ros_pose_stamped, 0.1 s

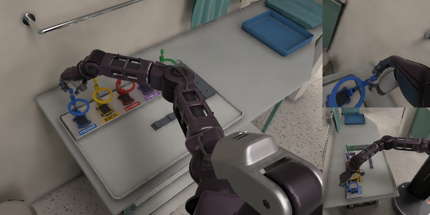R 541 -542 909, 11 -3 -99, 96 -26 11, 25, tips 13 21 104, 20 58 105, 6 58 105, -8 34 54, -18 34 48. Base. Camera 185 149 1684, 3 -65 -76, -99 -12 7
pose: {position: {x: 0.5405, y: -0.5424, z: 0.9094}, orientation: {x: 0.792, y: 0.607, z: 0.032, w: 0.046}}
gripper: {position: 0.0248}
thumb: {thumb_x: 0.0125, thumb_y: 0.0206, thumb_z: 0.1040}
index: {index_x: 0.0198, index_y: 0.0577, index_z: 0.1051}
middle: {middle_x: 0.0055, middle_y: 0.0582, middle_z: 0.1046}
ring: {ring_x: -0.0081, ring_y: 0.0345, ring_z: 0.0536}
little: {little_x: -0.0184, little_y: 0.0336, little_z: 0.0482}
base: {forward: 0.0000, left: 0.0000, turn_left: 0.000}

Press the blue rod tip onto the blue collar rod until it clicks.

pose: {position: {x: 0.5406, y: -0.5419, z: 0.9111}, orientation: {x: 0.792, y: 0.607, z: 0.032, w: 0.046}}
gripper: {position: 0.0249}
thumb: {thumb_x: 0.0127, thumb_y: 0.0212, thumb_z: 0.1040}
index: {index_x: 0.0197, index_y: 0.0583, index_z: 0.1050}
middle: {middle_x: 0.0055, middle_y: 0.0580, middle_z: 0.1045}
ring: {ring_x: -0.0081, ring_y: 0.0340, ring_z: 0.0543}
little: {little_x: -0.0183, little_y: 0.0339, little_z: 0.0490}
